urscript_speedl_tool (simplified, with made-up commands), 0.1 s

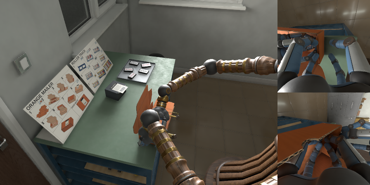R 73 933 643, -25 58 -78, -79 -58 -17, 16, tips 0 -20 180, 16 0 179, 0 16 178, -19 -2 179. L 63 881 589, 10 96 28, 44 21 -87, 59, tips 0 40 179, 40 0 178, 0 -39 178, -40 -1 179. Base. Camera 1783, -1 67 74, 100 2 0

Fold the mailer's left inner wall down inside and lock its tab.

right: speedl(in_tool([-0.010, -0.001, -0.090, 0.05, -0.10, 0.07]), a=5)
right: rq_move(226)
right: set_thumb([0.000, -0.028, -0.007])
right: set_index([0.033, 0.001, -0.007])
right: set_middle([0.002, 0.046, 0.007])
right: set_ring([-0.033, 0.013, -0.003])
left: speedl(in_tool([0.001, -0.007, -0.035, 0.00, 0.00, 0.00]), a=5)
left: rq_move(175)
left: set_thumb([0.000, 0.000, 0.000])
left: set_index([0.000, 0.000, 0.000])
left: set_middle([0.000, 0.000, 0.000])
left: set_ring([0.000, 0.000, 0.000])
set_base([-0.001, 0.002, 0.01])
